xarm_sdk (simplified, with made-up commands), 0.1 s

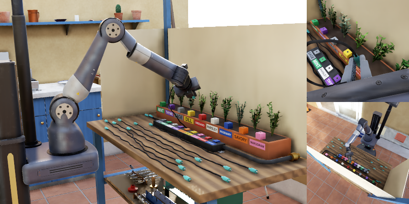R 671 11 196, 65 56 -50, 75 -54 37, 12. Base. Camera -290 -1505 505, 44 88 -19, 89 -45 -4
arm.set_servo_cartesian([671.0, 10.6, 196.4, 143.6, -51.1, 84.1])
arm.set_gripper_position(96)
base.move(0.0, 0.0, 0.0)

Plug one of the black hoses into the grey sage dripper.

arm.set_servo_cartesian([675.5, 64.8, 199.5, 146.1, -57.7, 77.1])
arm.set_gripper_position(2)
